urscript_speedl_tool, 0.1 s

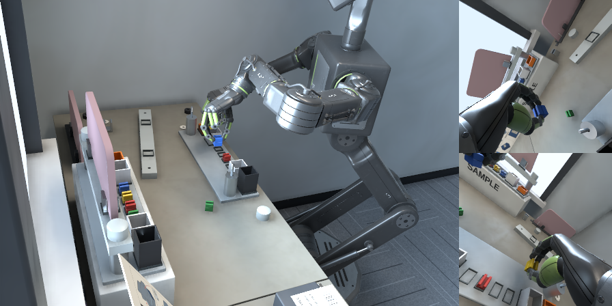R 19 739 1371, -19 98 -9, -90 -21 -37, 18, tips 14 30 124, 23 63 125, 5 63 125, -10 43 55, -22 42 51. L 32 651 1118, 8 92 -37, 98 0 22, 18, tips 15 -30 124, 24 -63 125, 6 -63 125, -10 -43 56, -22 -41 51. Base. Camera 879, 5 53 85, 99 -10 0

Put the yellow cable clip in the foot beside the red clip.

speedl(in_tool([0.067, -0.122, 0.160, 0.21, -0.05, -0.01]), a=5) # right
rq_move(244) # right
set_thumb([0.000, 0.000, 0.000]) # right
set_index([0.000, 0.000, 0.000]) # right
set_middle([0.000, 0.000, 0.000]) # right
set_ring([0.000, 0.000, 0.000]) # right
set_little([0.000, 0.000, 0.000]) # right
speedl(in_tool([0.000, 0.000, 0.000, 0.00, 0.00, 0.00]), a=5) # left
rq_move(246) # left
set_thumb([0.000, 0.000, 0.000]) # left
set_index([0.000, 0.000, 0.000]) # left
set_middle([0.000, 0.000, 0.000]) # left
set_ring([0.000, 0.000, 0.000]) # left
set_little([0.000, 0.000, 0.000]) # left
set_base([0.000, 0.000, 0.00])
